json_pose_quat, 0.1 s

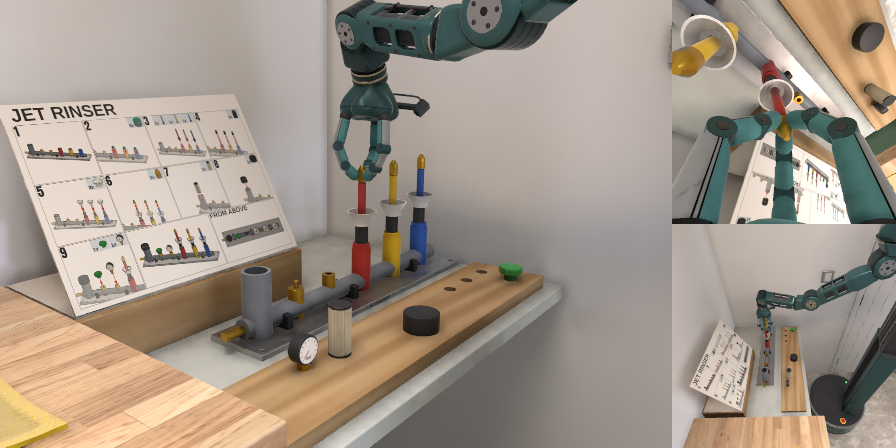R 624 98 197, -12 17 -98, -58 79 21, 9, tips 0 -12 151, 10 6 151, -13 7 151. Base. Camera -284 673 382, 84 -48 -25, -50 -87 0
{"arm": {"position": [0.624, 0.098, 0.197], "rotation": [0.032, 0.310, -0.945, -0.100], "gripper": 0.009, "thumb": [0.000, -0.012, 0.151], "index": [0.010, 0.006, 0.151], "middle": [-0.013, 0.007, 0.151]}, "base": [0.000, 0.000, 0.000]}

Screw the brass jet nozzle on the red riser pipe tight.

{"arm": {"position": [0.625, 0.098, 0.199], "rotation": [0.007, 0.076, -0.992, -0.105], "gripper": 0.015, "thumb": [0.000, 0.010, 0.137], "index": [-0.017, -0.009, 0.129], "middle": [0.017, -0.010, 0.129]}}
